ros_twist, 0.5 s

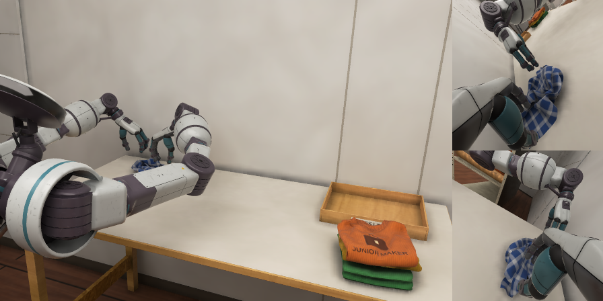R 929 51 893, 1 2 -100, 10 99 2, 50, tips 22 23 153, 30 93 154, 6 93 155. L 1007 264 892, 24 1 -97, -14 99 -2, 55, tips 21 -20 153, 30 -96 155, 6 -96 154. Base. Camera -563 -926 1487, 87 39 -30, 41 -91 3

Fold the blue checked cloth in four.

right_twist: {linear: {x: 0.005, y: 0.014, z: 0.000}, angular: {x: 0.00, y: 0.01, z: 0.20}}
right_gripper: {position: 0.050}
right_thumb: {thumb_x: 0.000, thumb_y: 0.000, thumb_z: 0.000}
right_index: {index_x: 0.000, index_y: 0.000, index_z: 0.000}
right_middle: {middle_x: 0.000, middle_y: 0.000, middle_z: 0.000}
left_twist: {linear: {x: -0.010, y: 0.000, z: 0.001}, angular: {x: 0.00, y: 0.00, z: 0.00}}
left_gripper: {position: 0.055}
left_thumb: {thumb_x: 0.000, thumb_y: 0.000, thumb_z: 0.000}
left_index: {index_x: 0.000, index_y: 0.000, index_z: 0.000}
left_middle: {middle_x: 0.000, middle_y: 0.000, middle_z: 0.000}
cmd_vel: {linear: {x: 0.000, y: 0.000}, angular: {z: 0.000}}
